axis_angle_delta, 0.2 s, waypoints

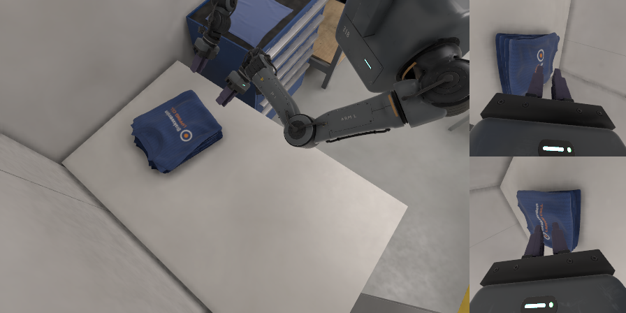R 553 -327 224, 63 22 -74, -70 -25 -67, 20. L 491 -135 219, 80 28 -53, 50 17 85, 21. Base. Camera 568 463 1029, -7 -40 -91, -96 27 -5

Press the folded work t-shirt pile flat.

right position: 0.0 0.0 1.9; rotation: 0.02 -1.00 -0.02 0.7
left position: 0.0 0.0 1.9
base: -0.1 0.0 0.0
